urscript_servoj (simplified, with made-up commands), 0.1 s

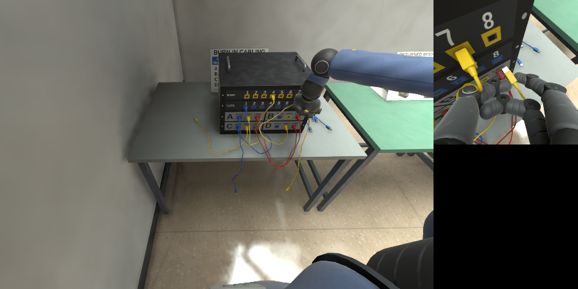R joints 96 70 -104 107 -76 -36 -97, 775 -635 997, 41 -41 -81, -74 -67 -4, 0, tips 0 0 168, 15 25 176, -15 -24 120. Torso joints 755. Base. Head -14 46. Camera 134 -28 1572, 67 -16 -73, -24 -97 0
servoj([1.6706, 1.2212, -1.8094, 1.8677, -1.3186, -0.6283, -1.6851])
rq_move(255)
set_thumb([0.000, 0.000, 0.168])
set_index([0.015, 0.025, 0.176])
set_middle([-0.015, -0.024, 0.120])
set_torso([0.755])
set_base([0.000, 0.000, 0.0000])
set_head([-0.2395, 0.8063])

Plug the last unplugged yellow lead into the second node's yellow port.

servoj([1.6682, 1.2213, -1.8024, 1.8534, -1.3011, -0.6118, -1.7004])
set_thumb([0.000, 0.015, 0.157])
set_index([0.015, 0.001, 0.167])
set_middle([-0.015, -0.025, 0.119])
set_base([0.000, 0.000, -0.0003])
set_head([-0.2379, 0.8057])
